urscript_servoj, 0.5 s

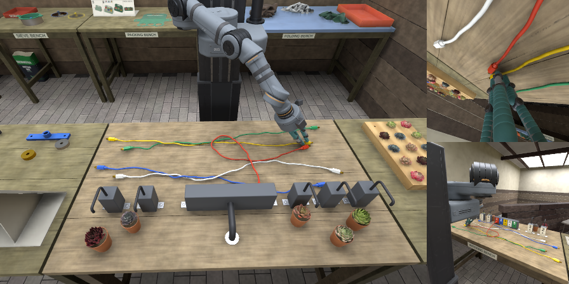R joints 81 -126 98 34 -121 -38 -166, 422 349 23, 0 57 -82, 2 -82 -57, 20. Torso joints 910. Base. Camera 1082 -66 719, -69 2 -72, 3 100 0
servoj([1.4140, -2.1939, 1.7093, 0.5876, -2.1051, -0.6580, -2.9000])
rq_move(214)
set_torso([0.910])
set_base([0.000, 0.000, 0.0000])

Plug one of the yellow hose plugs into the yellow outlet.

servoj([1.3950, -2.1800, 1.7183, 0.5771, -2.1032, -0.6623, -2.8918])
rq_move(234)
set_base([0.000, 0.000, 0.0002])
